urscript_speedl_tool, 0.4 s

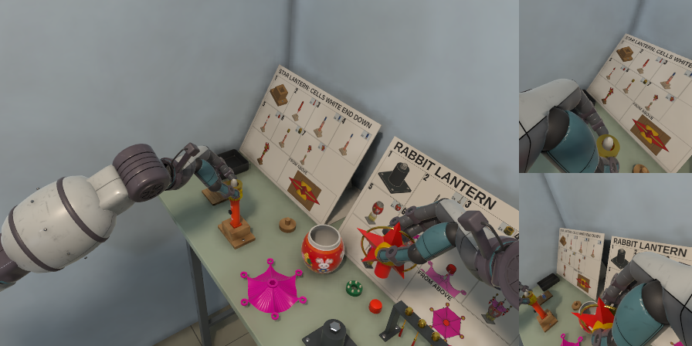R 217 498 458, -63 71 33, 46 0 89, 28, tips 22 32 153, 30 80 154, 6 80 154. L -64 606 738, 70 71 10, 15 0 -99, 17, tips 22 -31 153, 23 -84 154, 9 -54 89. Base. Camera 770, 0 61 79, 100 0 0

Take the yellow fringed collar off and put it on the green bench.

speedl(in_tool([0.000, 0.000, 0.000, 0.00, 0.00, 0.00]), a=5) # right
rq_move(228) # right
set_thumb([0.000, 0.000, 0.000]) # right
set_index([0.000, 0.000, 0.000]) # right
set_middle([0.000, 0.000, 0.000]) # right
speedl(in_tool([0.069, -0.002, -0.073, -0.02, 0.00, 0.02]), a=5) # left
rq_move(250) # left
set_thumb([-0.002, -0.003, 0.001]) # left
set_index([0.000, 0.003, 0.000]) # left
set_middle([0.000, -0.001, -0.012]) # left
set_base([0.000, 0.000, 0.000])
